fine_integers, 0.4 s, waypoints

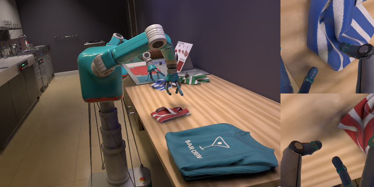R 430 -146 895, -1 1 -100, -93 -37 1, 30, tips 0 -22 123, 95 0 110, 0 21 123, -95 0 110. L 392 437 850, 26 -43 -87, 46 -74 50, 55, tips 0 34 123, 96 0 108, 0 -34 123, -96 0 108. Base. Camera 176 -1625 1357, 3 96 -29, 99 -7 -11
43030,-14580,89507,-25953,17627,244,2965,0,-2162,12332,9493,0,10977,0,2143,12337,-9505,0,10966,39207,43667,84985,25321,7225,1820,5473,0,3408,12329,9633,0,10805,0,-3405,12299,-9643,0,10840,0,0,0

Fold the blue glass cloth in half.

43031,-14570,89502,-25955,17627,239,2950,0,-2129,12331,9656,0,10821,0,2218,12338,-9741,0,10822,39617,42674,82485,26590,7592,1342,5354,0,3348,12318,9638,0,10799,0,-3319,12283,-9655,0,10847,-7,1,2
